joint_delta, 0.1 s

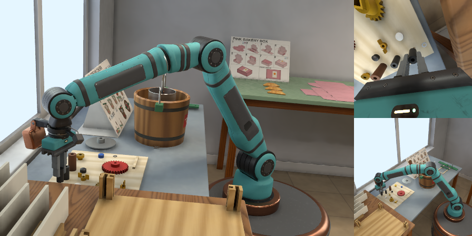R joints -44 31 78 0 71 54, 696 610 68, 0 0 -100, 18 98 0, 20. Base. Camera 168 1664 645, 15 -94 -31, -98 -18 8

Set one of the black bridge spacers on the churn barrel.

R515458530500511485480 B500500500
